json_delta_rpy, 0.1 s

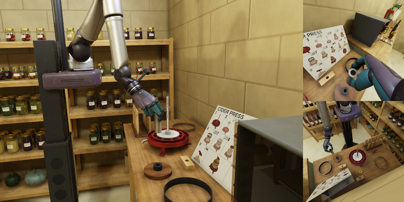R 389 -341 263, 38 15 -91, 37 -93 0, 22, tips 15 28 124, 24 64 126, 7 66 125, -11 43 56, -22 41 51. Base. Camera 199 -1204 515, 19 96 -20, 98 -20 -3

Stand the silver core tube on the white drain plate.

{"arm": {"position": {"x": 10.1, "y": 21.7, "z": 11.5}, "rotation": {"roll": -0.2, "pitch": -0.1, "yaw": 1.8}, "grip": 0.07}}
